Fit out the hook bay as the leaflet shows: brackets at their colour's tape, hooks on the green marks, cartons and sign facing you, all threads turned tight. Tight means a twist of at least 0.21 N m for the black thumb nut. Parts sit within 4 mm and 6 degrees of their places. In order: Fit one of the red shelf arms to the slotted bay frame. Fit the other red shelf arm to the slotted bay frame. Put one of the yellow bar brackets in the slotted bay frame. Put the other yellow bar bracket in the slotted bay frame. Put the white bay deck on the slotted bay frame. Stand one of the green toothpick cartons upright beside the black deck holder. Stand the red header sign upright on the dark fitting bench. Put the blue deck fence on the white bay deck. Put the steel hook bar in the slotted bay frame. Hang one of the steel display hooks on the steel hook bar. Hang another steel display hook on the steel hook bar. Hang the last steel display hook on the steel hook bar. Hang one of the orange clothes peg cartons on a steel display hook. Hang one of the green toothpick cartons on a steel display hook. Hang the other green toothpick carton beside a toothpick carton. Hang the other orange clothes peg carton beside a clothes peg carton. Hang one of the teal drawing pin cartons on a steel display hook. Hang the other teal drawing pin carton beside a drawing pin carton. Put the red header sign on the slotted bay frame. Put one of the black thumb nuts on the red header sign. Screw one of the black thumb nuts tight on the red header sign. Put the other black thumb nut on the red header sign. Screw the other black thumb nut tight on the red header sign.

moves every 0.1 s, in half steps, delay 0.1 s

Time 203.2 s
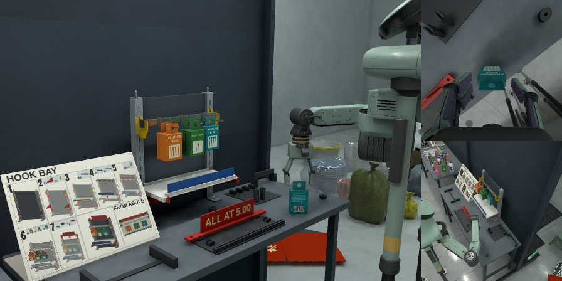C511 R584617630500600500600500502078e672555649

R500544500
R500538500
R500528500
R500516500
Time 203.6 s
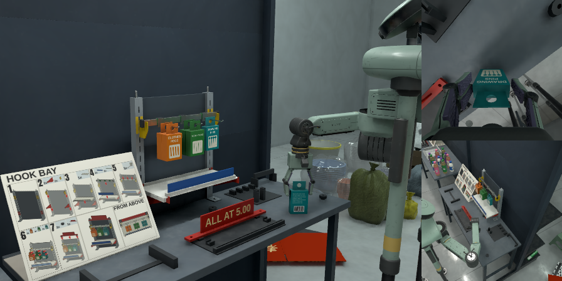C511 R584626630500600499600500502078e672560650

hold
hold
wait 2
R500500500502500500483
hold
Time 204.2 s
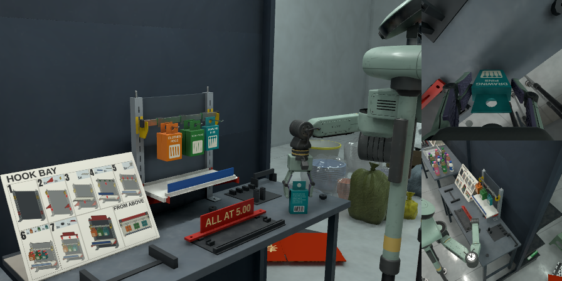C511 R584627630500600500600500502078e672561650

hold
hold
hold
hold
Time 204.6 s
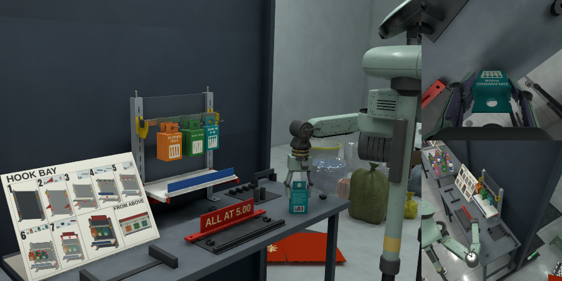C511 R584627630500600500600500502065e672560650

hold
hold
R500472500500508500500
R494440501500520500500
R480418499498540500500
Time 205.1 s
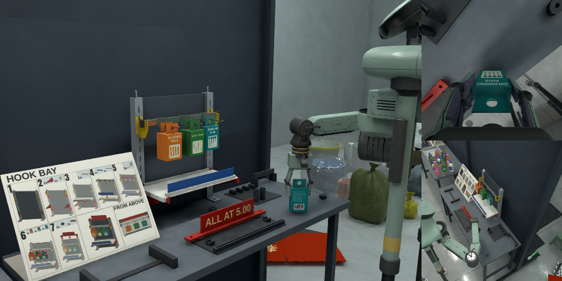C511 R584623630500600501600500498065e672559650

R464412499498558500500
R445414499500572500500
R433426497500576500500
R427438496500578500500
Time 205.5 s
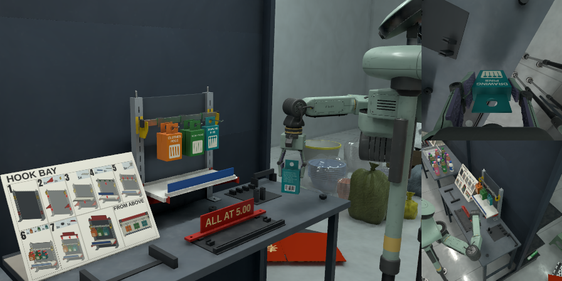C511 R575605630500600500589500455065e665547651

R423444496500580500500e422454508
R425450498500578502500e424474508
R425452498500580502500e425488510
R429454497500578502500e428488506
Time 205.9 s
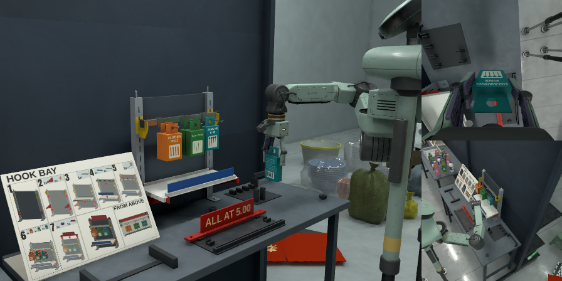C511 R559593629501600500549500413065e648537653

R427454496500578500500e424488502
R425452496500578500500e423484496
R423450496502580502500e424474488
R421448496502580502500e422480486
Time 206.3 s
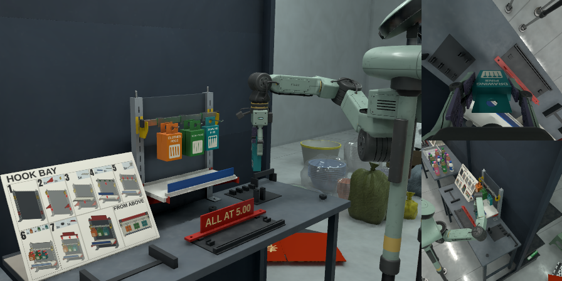C511 R545584628501600499500499400065e631534653

R417446497500578502500e419478481
R415448497500572502500e420472472
R419448499502562502500e420486474
R436460500502546502500e435496478
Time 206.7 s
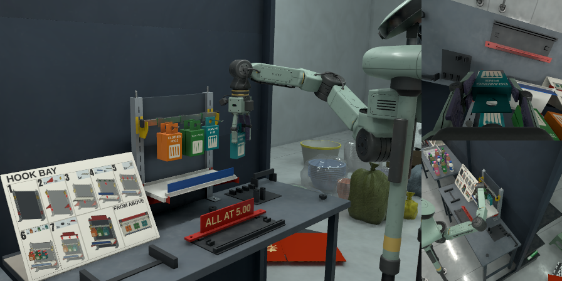C511 R527573628500600499445500416065e614528649

R456476502500528500500
R478488503500514500500
hold
hold
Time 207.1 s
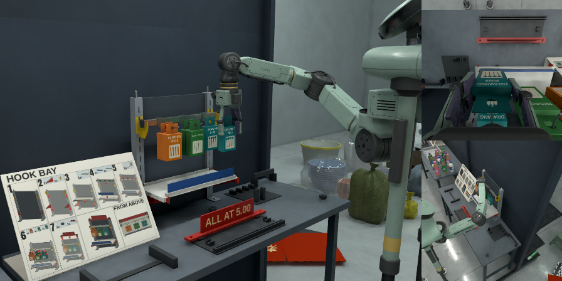C511 R517566628501600500427500432065e603527645

hold
hold
R487500512
R475502525500498502500
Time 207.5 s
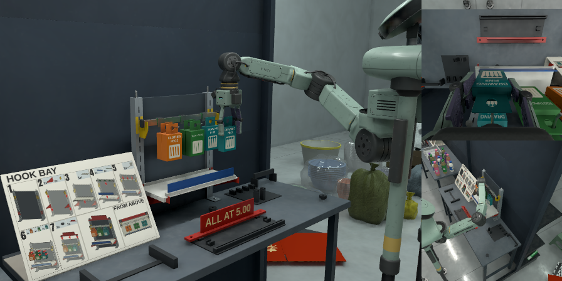C511 R517566628500600500427500432065e603527645

R472506530
R474510530
R475508525
R477508523
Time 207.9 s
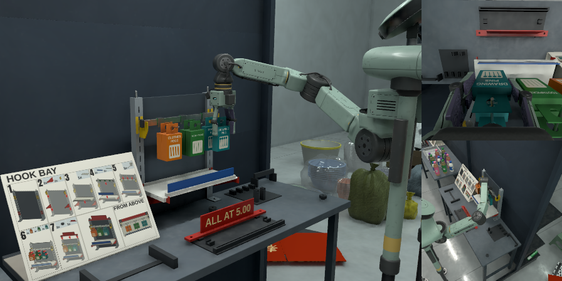C511 R511568634500600500427500431065e599529644

R481506521
R486506518
R493504509
hold
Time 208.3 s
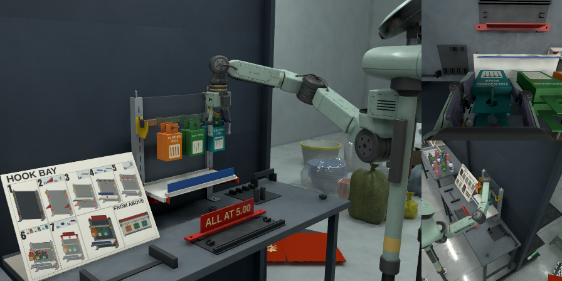C511 R508569638500600500427500431065e595530643

hold
R500500500
R500500500500500500513
hold
hold
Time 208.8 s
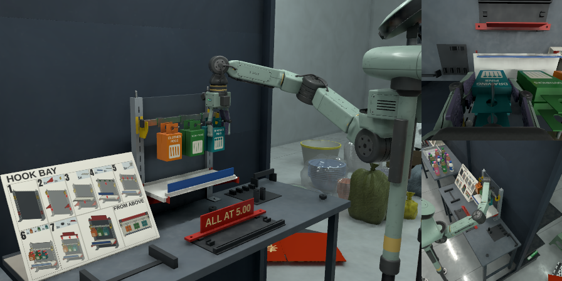C511 R507569638499600500427500431065e595531643

hold
hold
hold
R519498479
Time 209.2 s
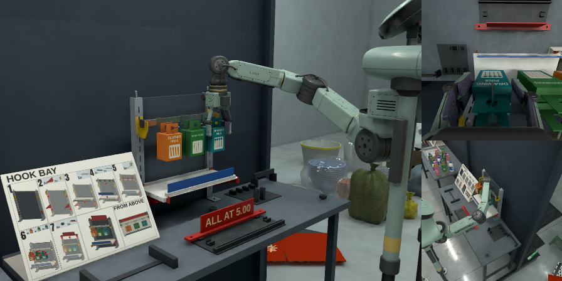C511 R507569638499600500427500431078e595531643

R540496454500496500500
R554504432497482504500
R556518422491464511500
R548544423488446516500
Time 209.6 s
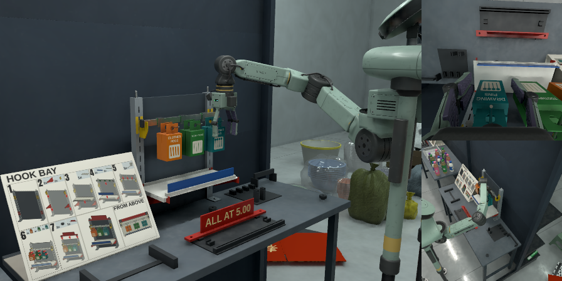C511 R513569632499600500429499429078e602529645

R539564428488432520500
R524578436489426524500
R513584444490426528500e533604538
R506586453492428531500e528614531
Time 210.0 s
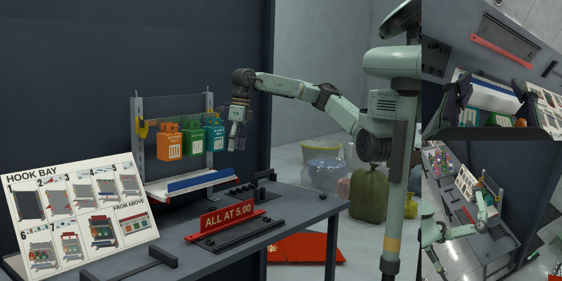C511 R522580616488599491465487407078e613542654

R502590455495426535500
R498590456499428536500
R496592456503432538500
R494592458505440536500
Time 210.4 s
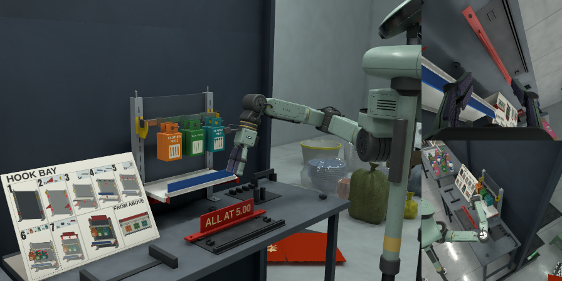C511 R523601605472593474529483406078e619566659

R495588460504448534500
R494568469503462526500
R495546480502478516500
R499524490501490508500
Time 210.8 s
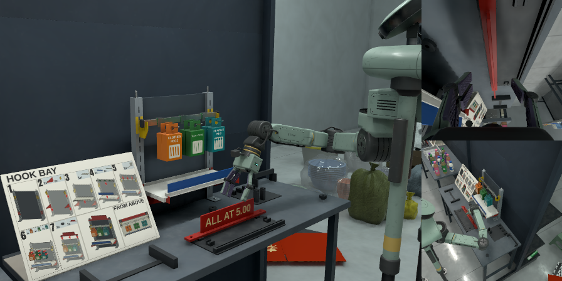C511 R522619596462586464565497424078e624584658

hold
hold
hold
hold
R493518493502500498460
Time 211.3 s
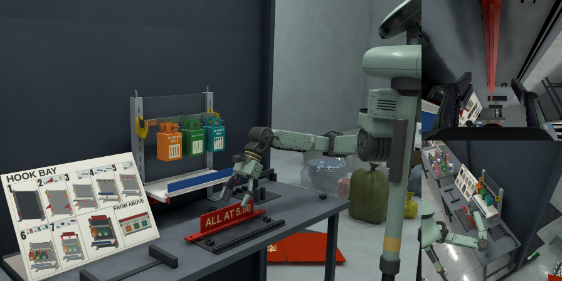C511 R522622595461584463569500427078e625587657

R484536486502502498460
R480544483500502498460
R482540484500500500460
R486534486500500500460
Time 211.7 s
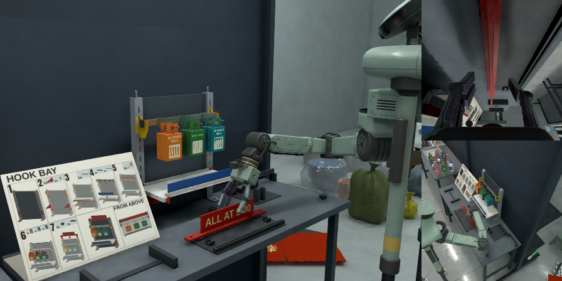C511 R519628593462585464568499427063e622589656

R488526487500500500468
R493514495
hold
hold
